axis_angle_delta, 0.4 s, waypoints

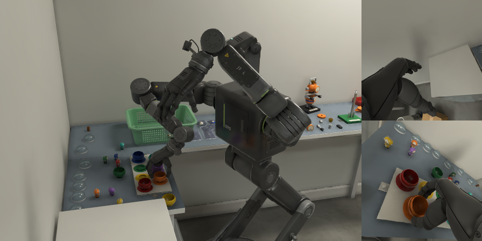R 337 -186 41, 0 0 -100, 81 -59 0, 53, tips 15 11 124, 24 80 126, 7 79 126, -10 42 56, -22 41 51. L 484 199 516, 0 0 -100, -100 0 0, 96, tips 15 12 123, 21 -106 124, 4 -106 125, -13 -107 122, -28 -104 102. Base. Camera 1013 1034 952, -49 -76 -42, -84 54 0

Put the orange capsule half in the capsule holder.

right position: 0.1 0.3 1.4; rotation: -0.03 0.23 0.97 0.5; gripper: 6.9; thumb: 0.0 -0.7 0.0; index: 0.0 0.9 0.0; middle: 0.0 0.9 0.0; ring: 0.0 -0.1 0.4; little: 0.0 -0.1 0.3
left position: 0.0 0.0 0.0
base: 0.0 0.0 0.0
